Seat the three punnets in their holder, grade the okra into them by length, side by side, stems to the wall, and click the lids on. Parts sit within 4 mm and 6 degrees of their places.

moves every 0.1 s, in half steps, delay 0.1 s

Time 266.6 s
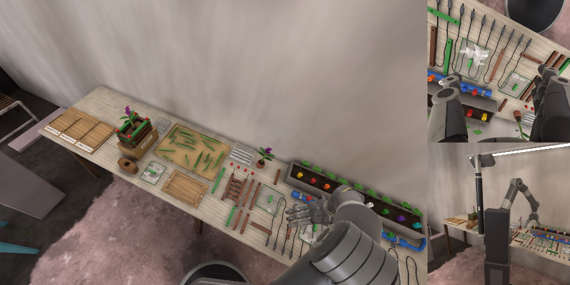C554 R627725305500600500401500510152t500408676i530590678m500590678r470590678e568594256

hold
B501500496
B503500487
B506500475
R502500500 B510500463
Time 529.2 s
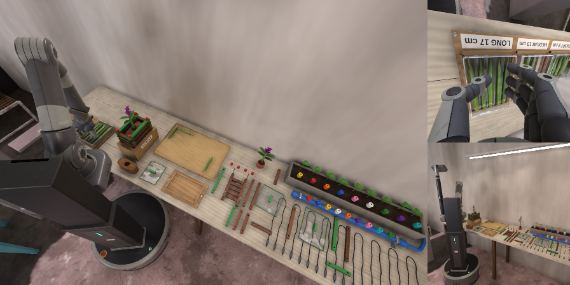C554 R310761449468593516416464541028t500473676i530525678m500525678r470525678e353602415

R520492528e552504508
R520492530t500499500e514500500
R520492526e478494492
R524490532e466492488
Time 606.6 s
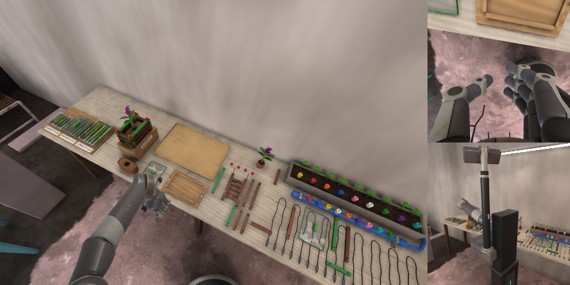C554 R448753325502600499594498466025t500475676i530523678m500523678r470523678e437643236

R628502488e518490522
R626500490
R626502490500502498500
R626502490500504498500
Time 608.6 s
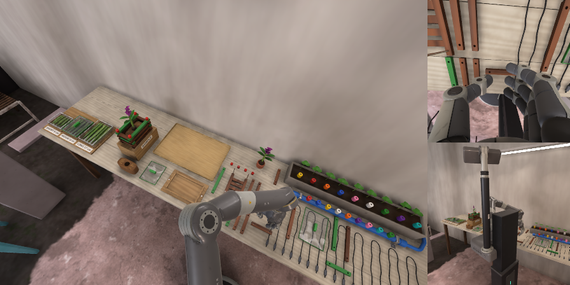C554 R589755315500600499590499457025t500475676i530523678m500523678r470523678e501645283

R626502490502504500500e604528512
R628502488e604532506
R624502488
R624500488500502498500
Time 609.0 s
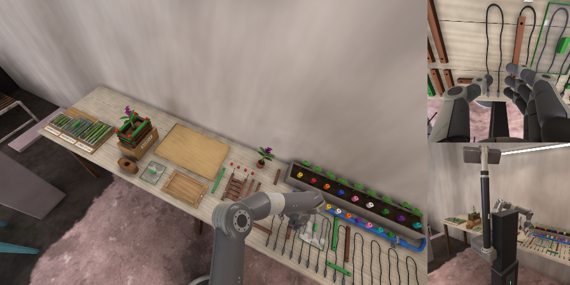C554 R621755313500600499590500455025t500475676i530523678m500523678r470523678e532653286

R626500488502504498500
R626502490502504500500
R624504490
R612508490
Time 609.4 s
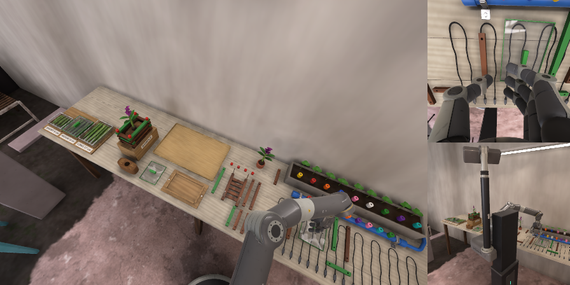C554 R646756311499600499589500453025t500475676i530523678m500523678r470523678e552659282

R592514492502502498500
R556524498
R522530502
R504520504
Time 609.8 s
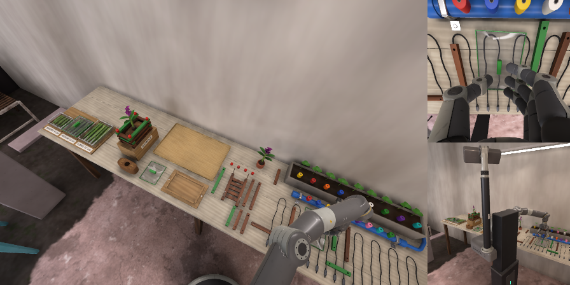C554 R663760309499600499588500453025t500475676i530523678m500523678r470523678e574669272

hold
R500498500502500500500
R498500502
R498502502
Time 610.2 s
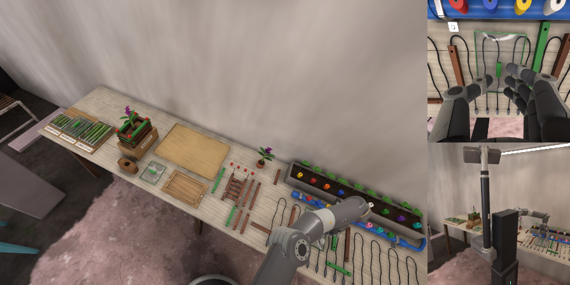C554 R663762310500600500588500453025t500475676i530523678m500523678r470523678e575671272

R500514502
R502530502
R502548502
R500556504
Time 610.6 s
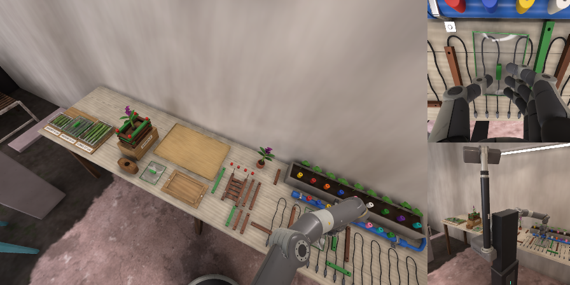C554 R663768310500600500588500453025t500475676i530523678m500523678r470523678e576675271

R500544502
R500528500
R500514500
hold
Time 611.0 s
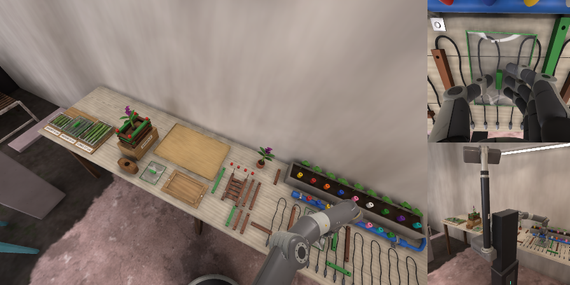C554 R663775311500600500588500453025t500475676i530523678m500523678r470523678e577679270

hold
Rt500504500i500496500m500496500r500497500
Rm500495500r500496500
Rt500504500i500496500m500495500
Rt500504500i500495500m500495500r500496500
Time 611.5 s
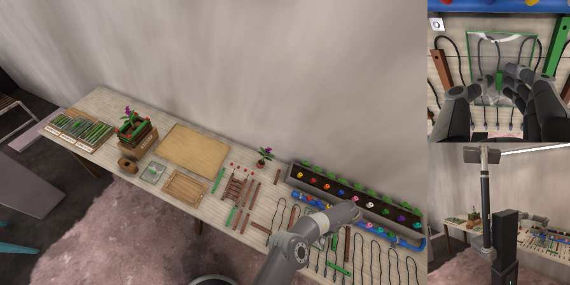C554 R663775311500600500588500453020t500478676i530520678m500520678r470521678e577680270

Rt500504500m500495500r500496500
Rt500504500i500496500r500496500
Rt500501500i500500499m500499500r500501500
Rt500505498i500499499m500497498r500499499
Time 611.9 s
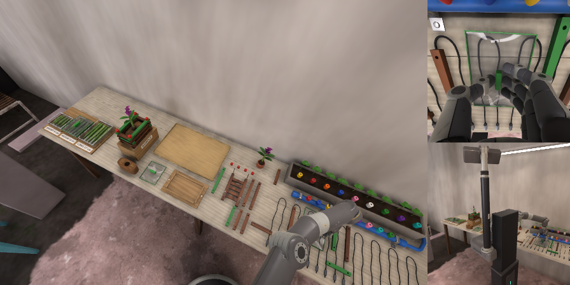C554 R663775311500600500588500453012t500481676i530515678m500516679r470516678e577680270

Rt500509496i500497498m500495497r500497498
Rt500510496i500496499m500494498
Ri500496499m500493497r500496499
Rm500492498
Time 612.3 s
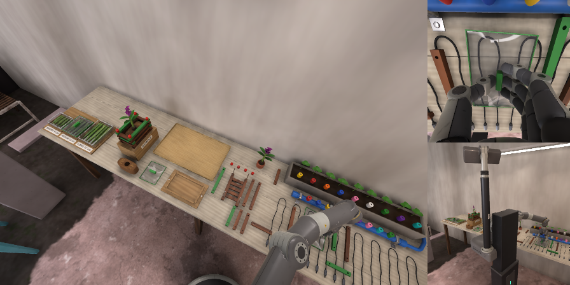C554 R663775311500600500588500453010t500484675i530513676m500517678r470515677e577680270

hold
hold
R500482498i500499500m500491497
R500462498
R498436500
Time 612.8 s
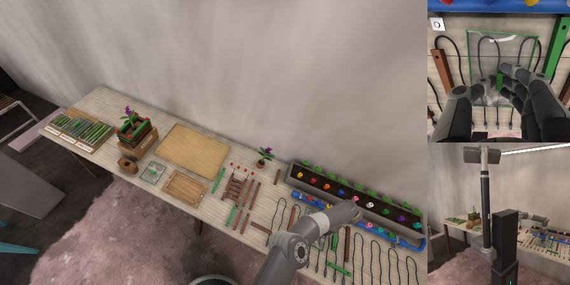C554 R663774310500600500588500453009t500484675i530511676m500517678r470515677e577679271

R494414498
R486394494
R476388486
R464388478
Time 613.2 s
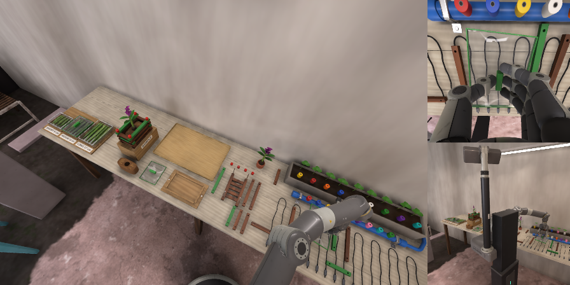C554 R662756310500600500588500453009t500484675i530510676m500517678r470515677e572666273

R452394472498498500500
R434408464
R420422456e408426516
R408440448498498502500e400434512
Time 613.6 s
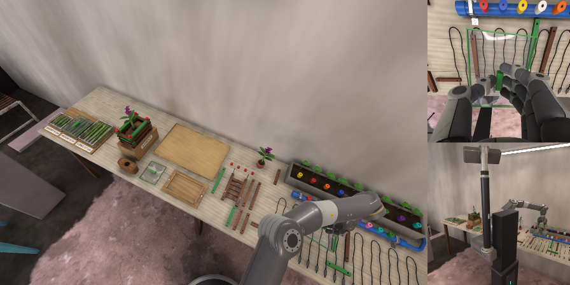C554 R649731302501600501588500453009t500484675i530510676m500517678r470515677e552643277

R404456444e400440506
R410474448498498502500e410452502
R420488456e424466500
R442496468
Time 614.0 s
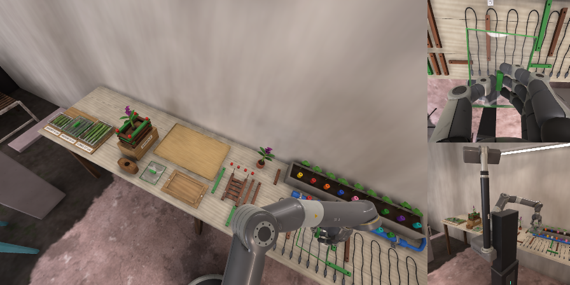C554 R629722291501600501589500455009t500484675i530510676m500517678r470515677e531631278

R462498478
R482500488
hold
hold
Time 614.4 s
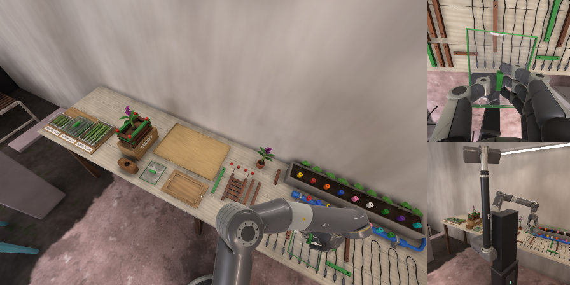C554 R622722287500600501589500455009t500484675i530510676m500517678r470515677e527630277

hold
hold
B503500500
B507500500
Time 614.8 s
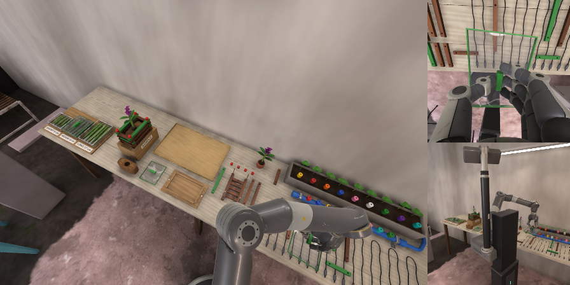C554 R622722287500600500589500455009t500484675i530510676m500517678r470515677e526630277

B513500500
B518500500
B523500499
B528500499
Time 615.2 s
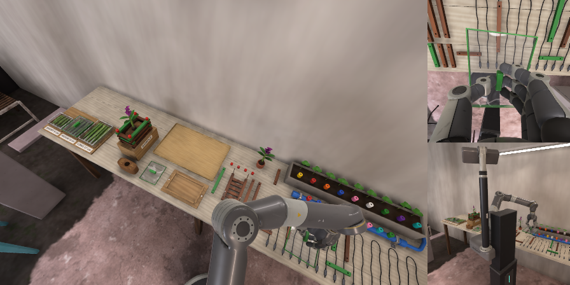C554 R617722291500600500589500455009t500484675i530510676m500517678r470515677e521630282

B533500499
B538500499
B542500499
B546500499
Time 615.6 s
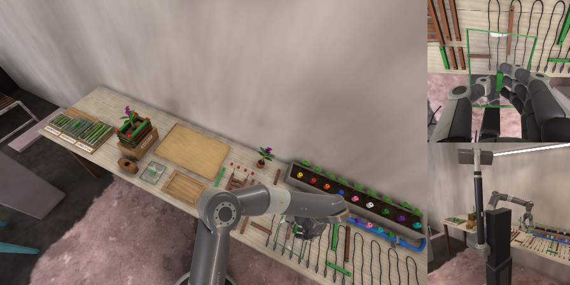C554 R605722300500600500589500454009t500484675i530510676m500517678r470515677e508630292

B550500499
B554500499
B558500499
Rt500507498m500490496r500496499 B561500498
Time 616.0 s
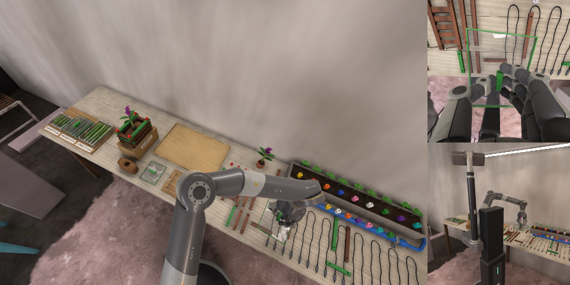C554 R588722314500600500589500454009t500484675i530510676m500517678r470515677e490630307

B563500498
B565500498
B568500499
B570500499
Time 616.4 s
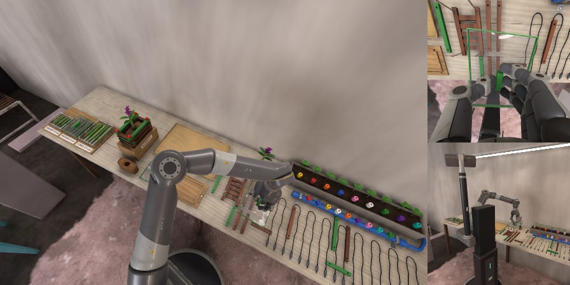C554 R569722329500600500589500454009t500484675i530510676m500516678r470514677e473630321

B571500498
Rt500506498m500490497r500497499 B572500498
B572500498
B573500498
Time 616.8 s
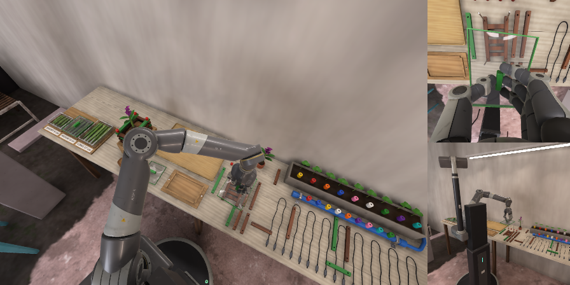C554 R545722349500600500589500453009t500484675i530510676m500516678r470514677e449630341

Rm500491497 B573500498
Rt500506498i500501501r500498499 B572500498
B571500498
Rt500505498 B570500499
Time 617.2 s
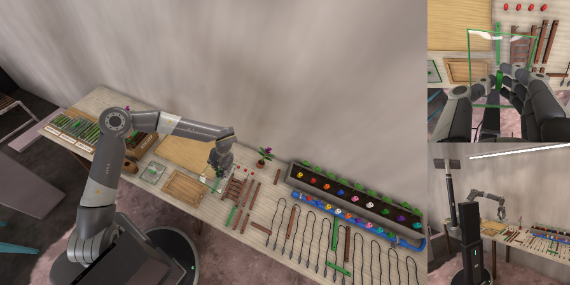C554 R520722369500600500588500453009t500484675i530511676m500516678r470514677e425630361

B569500499
B567500498
Rm500492497r500498500 B564500498
B561500499
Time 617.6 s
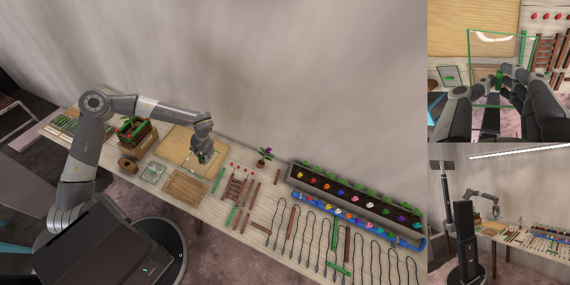C554 R497722388500600500588500453010t500483675i530511677m500516678r470514677e401630381

B558500499
B555500499
B552500499
Rt500504499 B548500499
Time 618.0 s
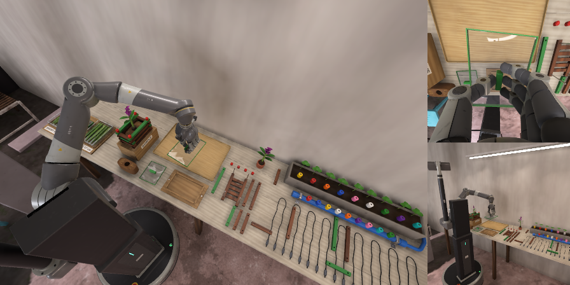C554 R477722405500600500588500452010t500483675i530511677m500516678r470514677e382630398

B543500499
B538500499
Ri500501500r500499499 B534500499
Rm500493497 B530500499
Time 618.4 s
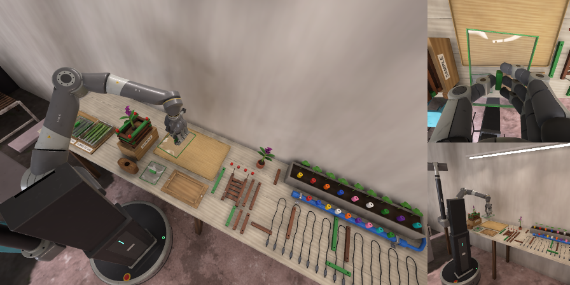C554 R462722417500600500588500452010t500483676i530511677m500516678r470514677e367630410

B525500499
B520500499
B515500500
Rt500505498i500499500m500492497r500498499 B509500500
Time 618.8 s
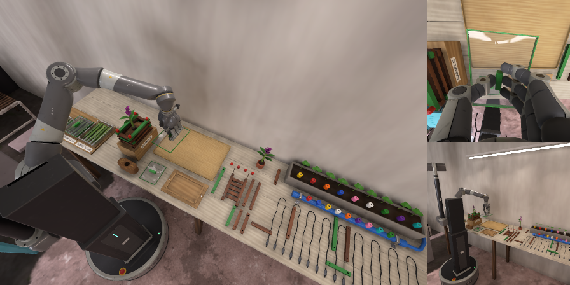C554 R453722424500600500588500452010t500483676i530512677m500516678r470514677e357630419

Rt500506498 B504500500
B501500492
Rr500498500 B500500477
R502500498 B500500462
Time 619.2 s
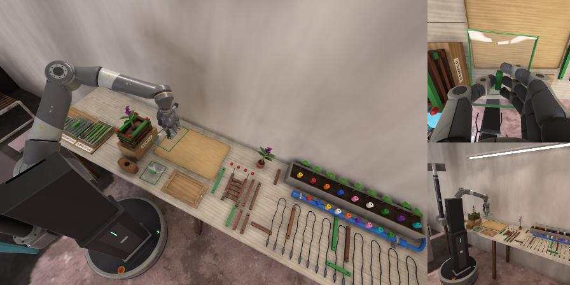C554 R454722424500600500587500450010t500483676i530511677m500516678r470514677e359630419

B500500457
B500500466
R498498500 B500500483
R496498502t500504498
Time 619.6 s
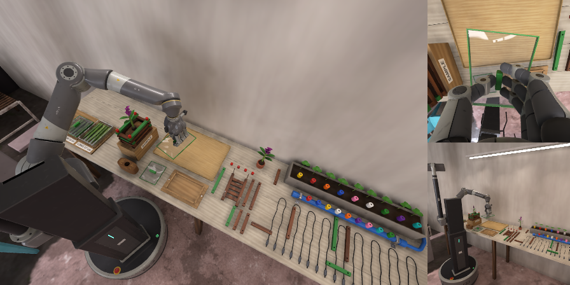C554 R465722412500600500581500441010t500483676i530511677m500516678r470514677e369630418

Ri500501500r500499499
Rm500493497
Rt500505498
R500500500t500507498i500499500m500492498r500498500
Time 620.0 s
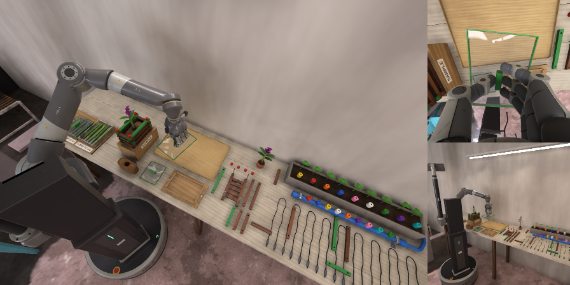C554 R464722412500600500581500441010t500483675i530512677m500516678r470514677e368630418

Rt500508497m500491497r500497499
Ri500498499
Rt500507498i500499500
Rt500506498
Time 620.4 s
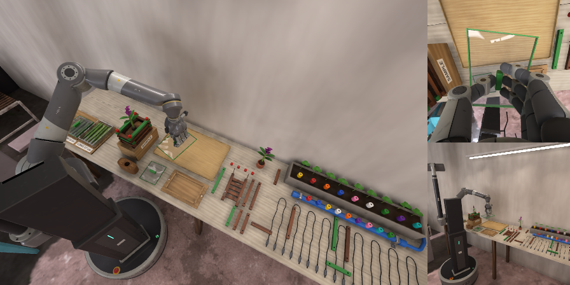C554 R464722412500600500581500441009t500483675i530511677m500516678r470514677e368630418

R498498500
R488488504t500505498m500492497r500498499
R476472508i500501500
R458452514500498500500
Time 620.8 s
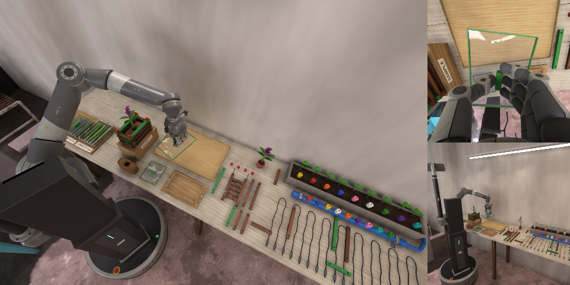C554 R463721413500600500581500441010t500483675i530511677m500516678r470514677e367629418

R440434520r500499500
R426420524500498500500
R418412526498496502500
R418408526e420456468
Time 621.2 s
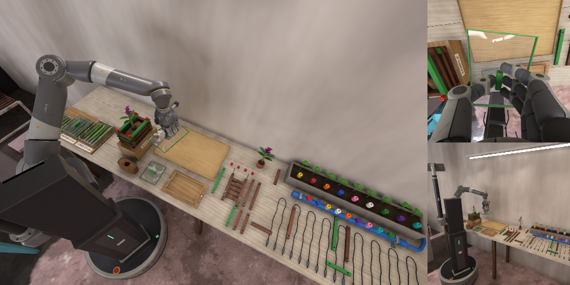C554 R448705417500600501582500442010t500483675i530511677m500516678r470514677e349617413

R418408528500498502500e422460464
R414412530500496502500
R410416530
R408420530498496504500
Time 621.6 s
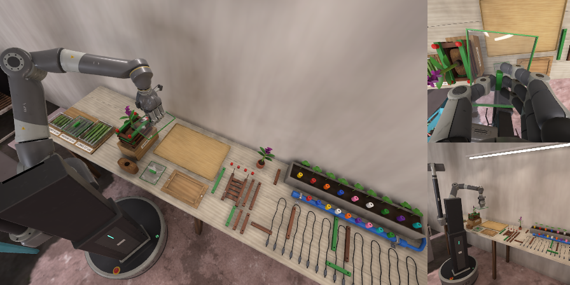C554 R430685423500600500583500444010t500483675i530511677m500516678r470514677e330608403

R404424532
R400430534498496502500e434480450
R396438536498496502500e436486452
R390448538498496504500e440488452
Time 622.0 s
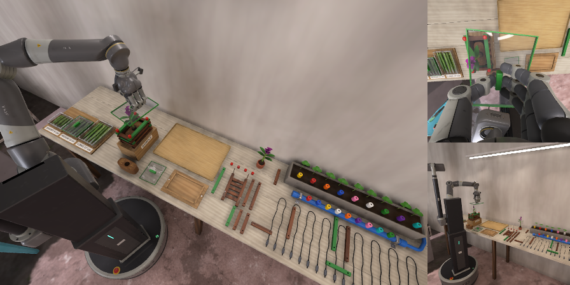C554 R411671429500600500584500446010t500483675i530511677m500516678r470514677e319604394

R386460538500496504500e442494452
R382478540500496502500e440500456
R380496542498496502500e442506462
R382518542498496504500e444514468
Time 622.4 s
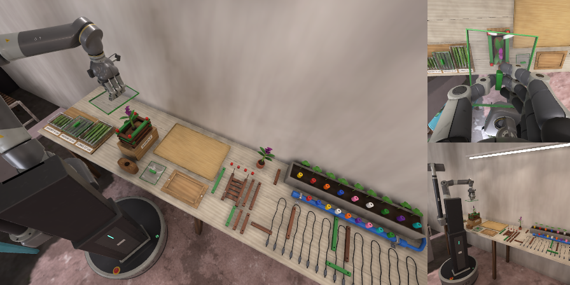C554 R383662438499600499586500449010t500483675i530511677m500516678r470514677e301604381

R386538540500496504500
R394556536500496502500
R402570532500496502500
R410584532500496502500
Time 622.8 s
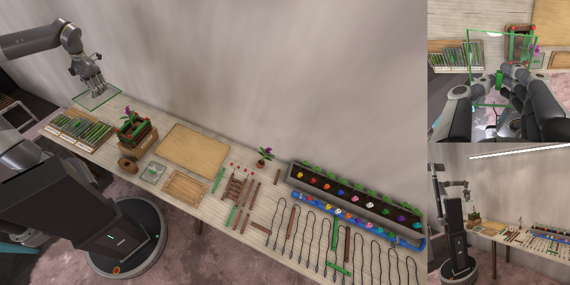C554 R361669445499600499587501451010t500483675i530511677m500516678r470514677e292608377

R420592528
R428598524500498502500e454548504
R434604522e456552508
R440608522500498502500e460552508
